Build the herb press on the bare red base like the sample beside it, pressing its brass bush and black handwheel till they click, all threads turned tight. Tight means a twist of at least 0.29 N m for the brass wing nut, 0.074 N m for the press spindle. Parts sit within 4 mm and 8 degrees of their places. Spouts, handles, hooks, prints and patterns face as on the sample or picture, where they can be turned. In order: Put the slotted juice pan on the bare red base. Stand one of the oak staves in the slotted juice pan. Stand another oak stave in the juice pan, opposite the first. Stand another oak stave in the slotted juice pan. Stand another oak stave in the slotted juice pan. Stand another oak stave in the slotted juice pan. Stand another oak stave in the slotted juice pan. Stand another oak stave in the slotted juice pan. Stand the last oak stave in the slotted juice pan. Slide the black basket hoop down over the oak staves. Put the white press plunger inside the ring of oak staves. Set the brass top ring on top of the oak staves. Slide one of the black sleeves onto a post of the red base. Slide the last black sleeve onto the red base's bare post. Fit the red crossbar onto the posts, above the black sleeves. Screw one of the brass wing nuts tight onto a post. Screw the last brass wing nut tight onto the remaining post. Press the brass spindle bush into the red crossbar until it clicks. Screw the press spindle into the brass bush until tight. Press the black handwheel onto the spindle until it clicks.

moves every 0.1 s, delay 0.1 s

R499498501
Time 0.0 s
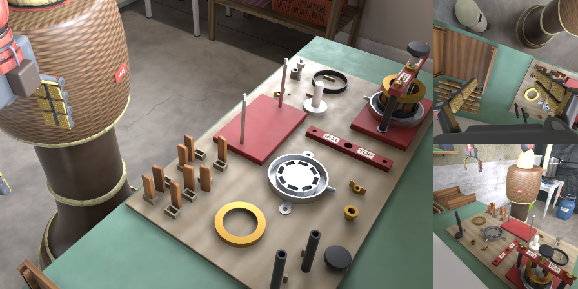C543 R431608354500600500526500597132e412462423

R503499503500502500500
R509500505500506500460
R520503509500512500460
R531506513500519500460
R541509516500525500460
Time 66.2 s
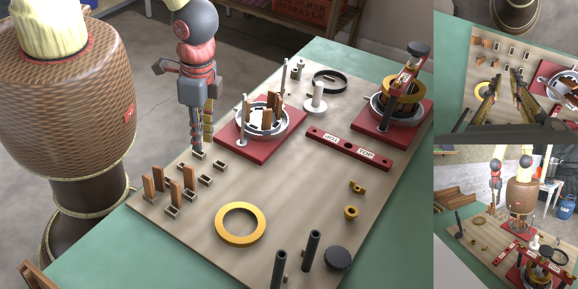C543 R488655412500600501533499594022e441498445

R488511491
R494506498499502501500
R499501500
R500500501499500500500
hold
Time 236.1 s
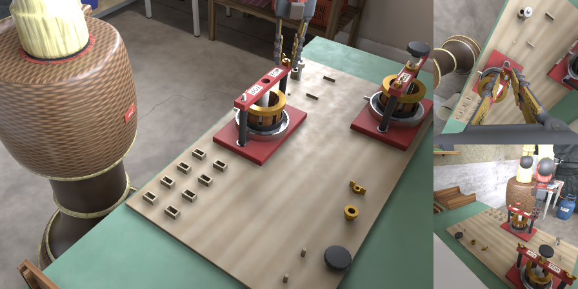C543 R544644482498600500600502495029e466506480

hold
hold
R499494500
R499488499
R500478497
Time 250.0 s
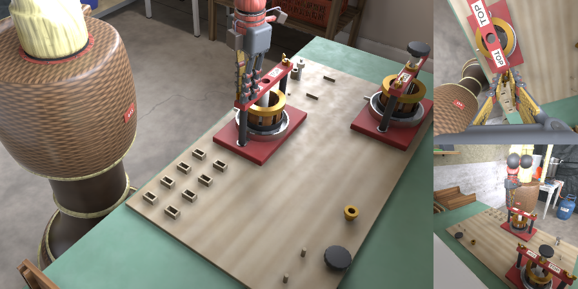C543 R515643443500600501549501413017e447496462

R499499498499551500533
R499499498499532501500
R499499498499512501500
R499499499499502500500
R498499499
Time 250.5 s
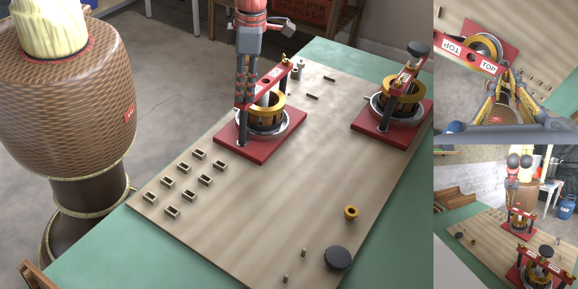C543 R515643443499600501491500400021e448497462

hold
R498498500
hold
hold
hold
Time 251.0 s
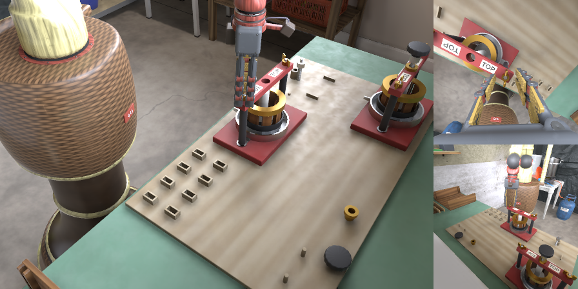C543 R515643443500600500492500400050e447496463

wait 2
R499499499500477500500
R499499499500454500500
R499498500501444500500
R498498500501444500500
R498498499501443500500
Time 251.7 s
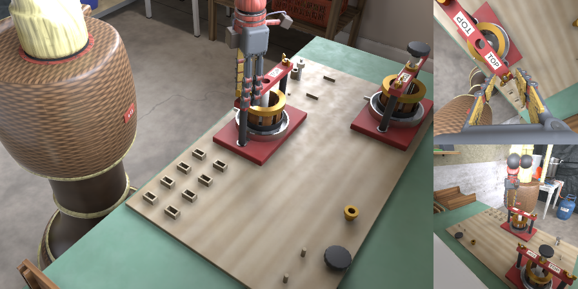C543 R515643443499600500543500410050e447496463

R498499499501443500500
R499499499501443500500
R499499499500444500500
R499498499500444500500
R499498500501443500500
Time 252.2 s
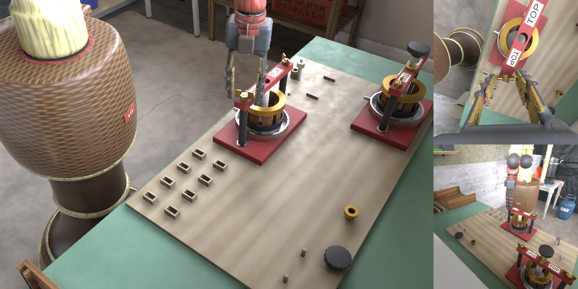C543 R515643443499600500600501490050e448496463

R499498500501443500500
R499499499501444500500
R499498499501444500500
R499498499501443500500
R499498499500443500500
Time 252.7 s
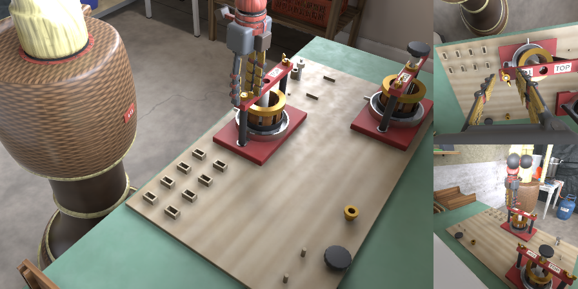C543 R515643443499600500560500580050e448496462

R498499500500443500500
R498499500501444500500
R499499499501444500500
R500498499501443500500
R499498500501443500500
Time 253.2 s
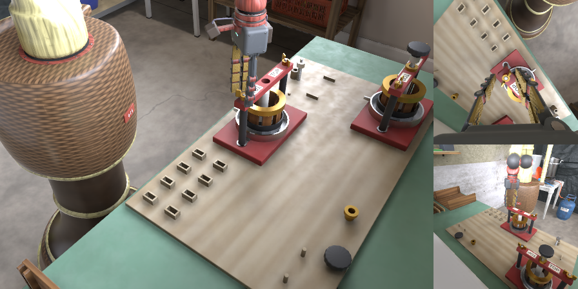C543 R515643443499600500462500593050e448496463

R499498500501444499500
R498499500501444499500
R499499499500443500500
R499499499500443500500
R499498500501443500500
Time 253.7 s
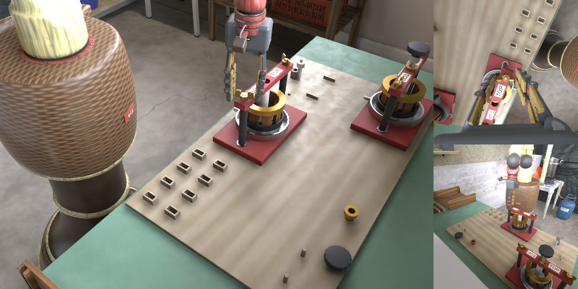C543 R515643443499600500401499515050e448496463

R499498500501444500464
R499498500501444500500
R499499500501446499500
R498499499500460499500
R498498499500477500500
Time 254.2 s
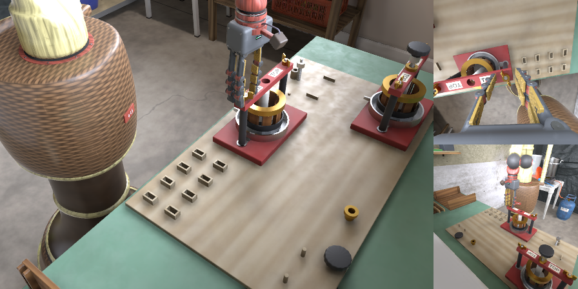C543 R515643443499600500436500424045e448496463

R499498500500491500500
hold
R499499499500500500500
hold
R498499499500504500500
